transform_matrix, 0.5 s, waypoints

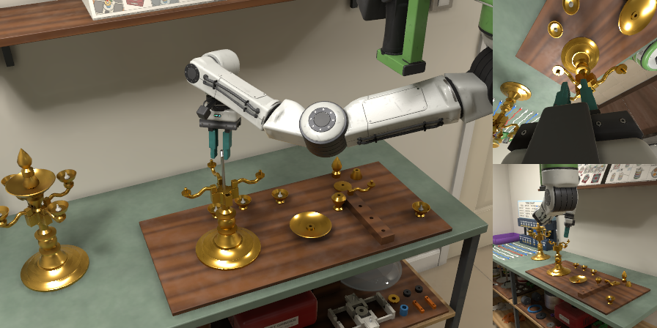R 719 488 273, -16 11 -98, -57 -82 0, 23. Base. Camera -475 847 1035, 79 -28 -54, -36 -93 -4
matrix: 0.807 -0.569 -0.158 0.719 -0.558 -0.822 0.112 0.488 -0.194 -0.003 -0.981 0.273; gripper: 0.023
base: 0.000 0.000 0.000

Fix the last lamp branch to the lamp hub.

matrix: 0.499 -0.861 -0.102 0.733 -0.844 -0.509 0.166 0.314 -0.195 0.003 -0.981 0.227
